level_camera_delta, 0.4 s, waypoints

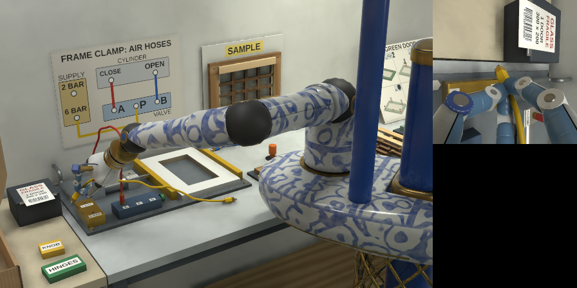R -365 676 1335, -65 69 32, -2 -44 90, 0, tips 0 -4 147, 10 1 148, -7 4 149. Base. Camera 1587, -1 38 92, 100 2 0

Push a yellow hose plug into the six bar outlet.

R509497499517472476500t500506497i487498494m510494494
